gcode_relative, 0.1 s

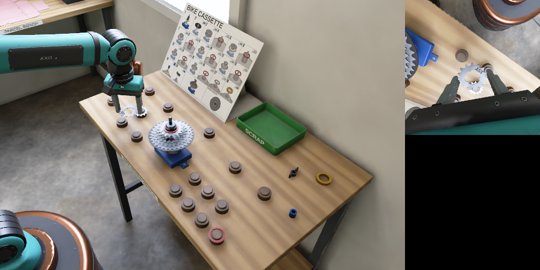R 564 -90 95, 0 0 -100, -59 81 0, 63. Base. Camera 97 -847 789, 54 49 -69, 68 -73 0

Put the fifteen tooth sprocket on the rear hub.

G91 G1 X2.0 Y-18.8 Z12.5 A0.0 B0.1 C0.9 S52.9
